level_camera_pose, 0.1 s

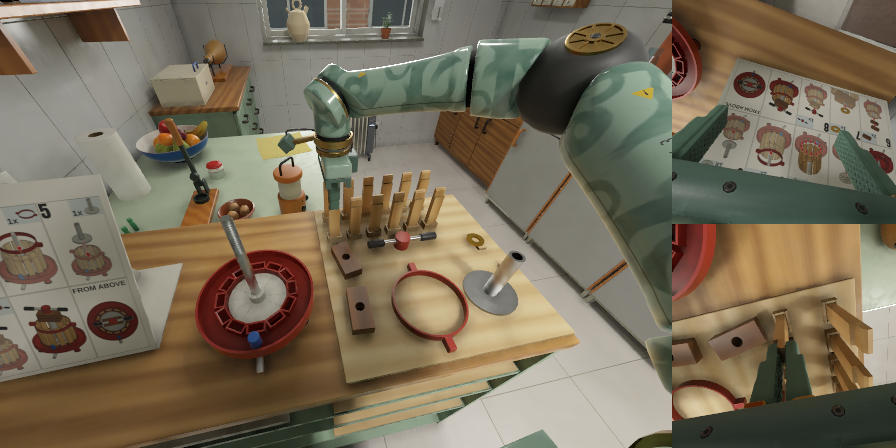R -5 332 421, 0 100 0, -18 0 98, 6. L -421 175 103, -5 99 16, -96 0 -27, 110. Base. Head -16 43. Camera 1318, 0 69 73, 100 0 0
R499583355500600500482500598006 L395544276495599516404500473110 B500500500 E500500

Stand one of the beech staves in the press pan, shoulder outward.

R499579355500600500482500598000
